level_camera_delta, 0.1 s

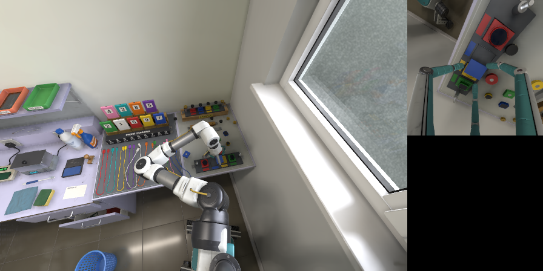R 103 937 444, 24 97 6, -23 0 97, 64, tips 0 -38 199, 33 19 200, -33 19 200. Base. Head -84 56. Camera 997, 0 83 55, 100 0 0

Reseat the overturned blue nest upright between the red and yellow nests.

R503514503501499496501t500500500i500500500m499500500 B500500500 E500500
